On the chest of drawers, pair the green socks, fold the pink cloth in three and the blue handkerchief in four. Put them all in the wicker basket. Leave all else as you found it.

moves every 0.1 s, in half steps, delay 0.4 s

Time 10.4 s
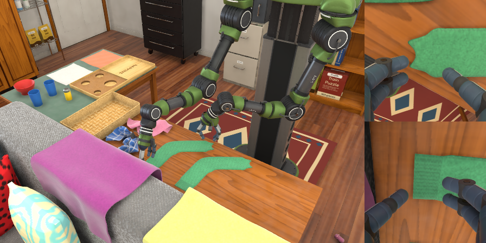C537 R460752504500600500541500591042t500470646i512529647m488529647e531699579 L536752542500600500401500513041t500530646i512472646m488472646e638714549

R499546484 L505548490
R500552486 L505552492
R502544492 L504544495
R502534496 L503534498
R503520501 L503522498500498500500
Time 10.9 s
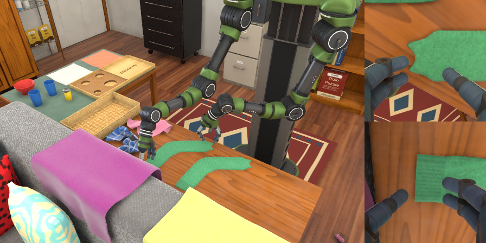C537 R460756503500600500541500591042t500470646i512529647m488529647e530698578 L536756541500600500401500512042t500530646i512472646m488472646e638714549

L502510499
L503504501
R503502501500502500500 L503504501500500500500
hold
hold
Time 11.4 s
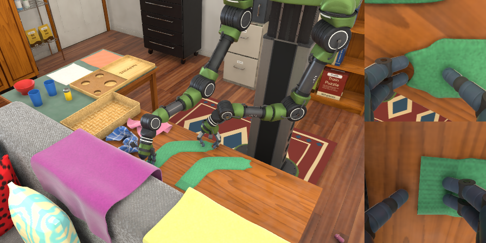C537 R460763501500600500540500591042t500470646i512529647m488529647e529696576 L536763540500600500401500511041t500530645i512472646m488472646e639714549

hold
Rt500505500i500495500m500495500 Lt500496500i500504500m500504500
hold
Rt500505500i500495500m500495500 Lt500495500
Rt500505500i500495500m500495500 Lt500495500i500504500m500504500
Rt500505500i500495500m500495500
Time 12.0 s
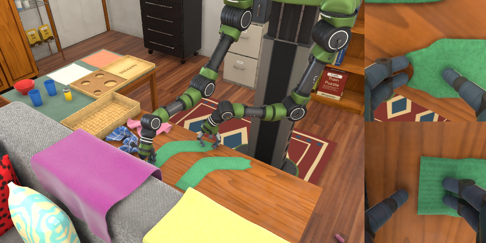C537 R460763501500600500541500591041t500470646i512529647m488529647e529696576 L536763540499600500401500511041t500529645i512472646m488472646e640714549

Rt500505500i500495500m500495500 Lt500496500i500504500m500504500
R501500502t500505500i500495500m500495500 Lt500496500i500504500m500504500
Rt500505500i500495500m500495500 Lt500496500
Rt500505500i500495500m500495500 Lt500496501i500504501m500504501
Rt500505500i500495500m500495500 Lt500496501i500504501m500504501
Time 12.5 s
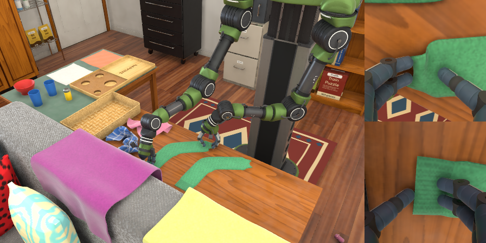C537 R460763501500600500541500591026t500479646i512522647m488522646e529696576 L536763540499600500401499511029t500524645i512477646m488478646e640714549

Rt500505500i500495500m500495500 Lt500495500i500504500m500504500
Rt500505500i500495500m500495500 Lt500494500i500506500m500506500
Rt500505500i500495500m500495500 Lt500494500i500506500m500506500
Rt500505500i500495500m500495500 Lt500494500i500505500m500505500
Rt500506500i500495500m500495500 Lt500494500i500506500m500506500
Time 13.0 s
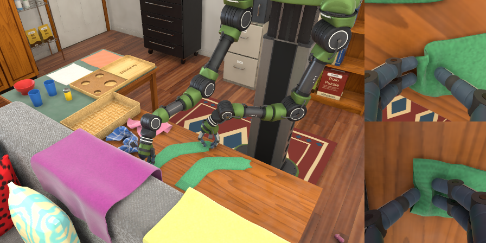C537 R460763501500600500541500591012t500486646i512516647m488515647e529696576 L536763540499600500401499511019t500519646i512483647m488483647e640714549

Rt500506500i500494500m500495500 Lt500494500i500506500m500506500
Rt500506500i500494500m500494500 Lt500494500i500506500m500506500
Ri500493499m500494499 Lt500500499i500506499m500506499
Rt500503499i500497499m500493499 Lt500501499i500507499m500506499
Rt500508496i500494497m500494497 Lt500496499i500503499m500502499
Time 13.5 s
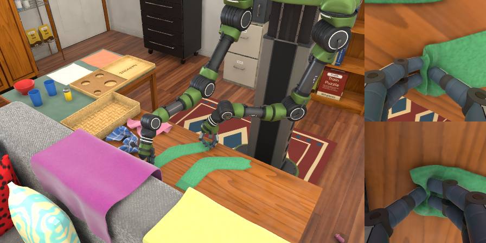C537 R460763501500600500541500591000t500493646i512510647m488509647e529696576 L536763540499600500401499511004t500512646i512490647m488491647e640714549

Rt500512494i500491496m500491496 Lt500491498i500504498m500504498
Rt500516492i500488495m500489495 Lt500487495i500507496m500506496
Lt500487494i500508496m500508496
hold
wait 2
R509478499 L511478498
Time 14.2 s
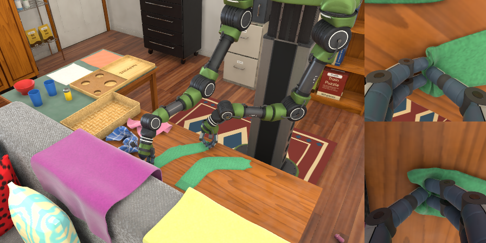C537 R459763501500600500541500591000t500495647i512508647m488508648e529696576 L536763540500600500401500511000t500509645i512495647m488496646e639714549

R515450498 L517452497
R524416497 L522418493
R531394497t500514493 L531396492500502500500
R547388496500498500500 L544388487
R564394493500496500500 L559392481
R588416489500492500500 L580416473501504497500
R608442484500492500500 L599444466
